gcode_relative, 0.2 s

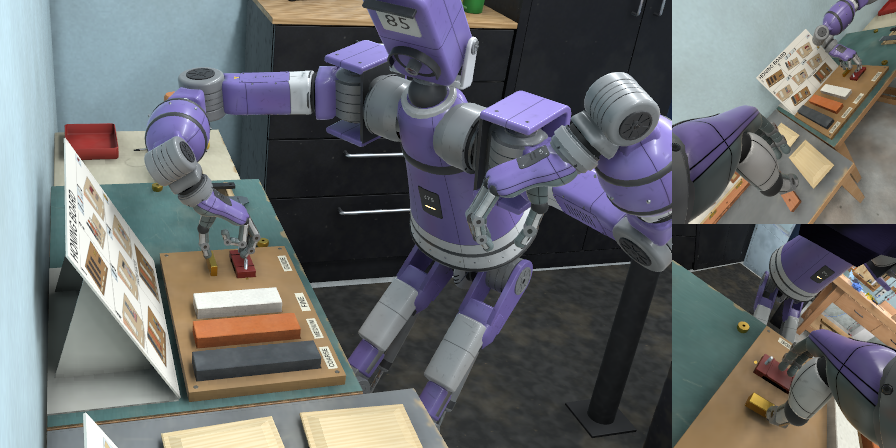R 409 -193 56, 0 0 -100, -87 50 0, 52, tips 15 13 124, 24 81 125, 6 80 125, -10 41 66. L 421 382 340, 0 0 -100, -65 76 0, 30, tips 15 -24 124, 21 -69 126, 4 -69 125, -12 -70 122. Base. Camera 1311 860 834, -67 -58 -45, -69 72 9

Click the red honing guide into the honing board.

T1 G91 G1 X-0.1 Y0.1 Z-12.5 A0.0 B0.0 C0.0 S52.2
T2 G91 G1 X0.0 Y0.0 Z0.0 A0.0 B0.0 C0.0 S30.2
